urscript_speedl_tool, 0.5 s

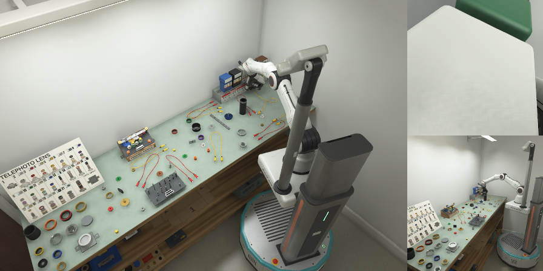R 273 1268 1690, -29 96 3, 82 23 52, 0, tips 24 53 155, 26 78 158, 9 64 89, -15 61 79, -31 60 72. Base. Camera 2110, -5 72 69, 100 7 0

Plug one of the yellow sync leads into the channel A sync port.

speedl(in_tool([0.005, -0.001, 0.001, 0.00, 0.00, 0.00]), a=5)
rq_move(254)
set_thumb([0.003, 0.021, -0.014])
set_index([0.004, -0.020, -0.014])
set_middle([0.000, 0.000, 0.000])
set_ring([0.000, 0.000, 0.000])
set_little([0.000, 0.000, 0.000])
set_base([0.000, 0.000, 0.000])
